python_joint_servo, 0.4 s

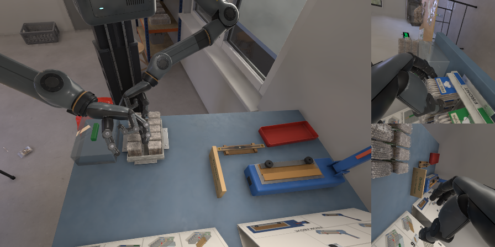R joints 31 79 -61 116 -1 -5 2, 590 -182 189, 84 -1 -54, 0 100 -1, 62, tips 17 7 124, 27 86 125, 6 86 125, -13 40 66. L joints 47 43 -91 118 11 -26 -12, 398 -103 70, 58 -28 -76, 43 90 -1, 45, tips 17 -18 124, 27 -80 125, 6 -80 124, -14 -42 57. Torso joints 774. Camera 869 -224 617, -49 39 -78, 53 84 8
right.servo_j([0.544, 1.378, -1.072, 2.022, -0.020, -0.093, 0.041])
right.gripper.move(0.062)
right.move_thumb(0.017, 0.007, 0.124)
right.move_index(0.027, 0.086, 0.125)
right.move_middle(0.006, 0.086, 0.125)
right.move_ring(-0.013, 0.040, 0.066)
left.servo_j([0.813, 0.758, -1.596, 2.062, 0.197, -0.447, -0.215])
left.gripper.move(0.045)
left.move_thumb(0.017, -0.018, 0.124)
left.move_index(0.027, -0.080, 0.125)
left.move_middle(0.006, -0.080, 0.124)
left.move_ring(-0.014, -0.042, 0.057)
torso.move(0.774)

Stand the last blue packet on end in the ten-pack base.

right.move_index(0.027, 0.085, 0.125)
right.move_middle(0.006, 0.087, 0.125)
right.move_ring(-0.013, 0.041, 0.066)
left.servo_j([0.814, 0.758, -1.596, 2.061, 0.198, -0.446, -0.215])
left.gripper.move(0.051)
left.move_thumb(0.017, -0.016, 0.124)
left.move_index(0.027, -0.083, 0.125)
left.move_middle(0.006, -0.083, 0.124)
left.move_ring(-0.013, -0.041, 0.057)
